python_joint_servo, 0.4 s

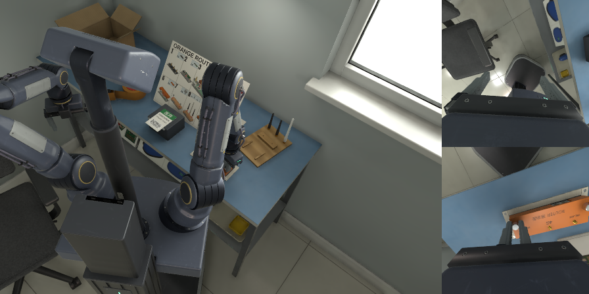R joints -31 29 -53 135 11 21 17, 300 -273 47, 0 0 -100, 70 71 0, 14. L joints -8 -11 -14 125 -25 66 29, 279 299 213, 0 0 -100, 41 -91 0, 110. Torso joints 486. Base. Camera -443 -239 1119, 62 0 -79, 11 -99 8
right.servo_j([-0.545, 0.515, -0.931, 2.355, 0.199, 0.358, 0.300])
right.gripper.move(0.014)
left.servo_j([-0.139, -0.195, -0.237, 2.189, -0.437, 1.145, 0.506])
left.gripper.move(0.110)
torso.move(0.486)
base.move(0.000, 0.000, 0.000)

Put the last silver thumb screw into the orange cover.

right.servo_j([-0.667, 0.639, -1.105, 2.349, 0.590, 0.418, 0.859])
right.gripper.move(0.009)
left.servo_j([-0.139, -0.195, -0.237, 2.189, -0.436, 1.144, 0.506])
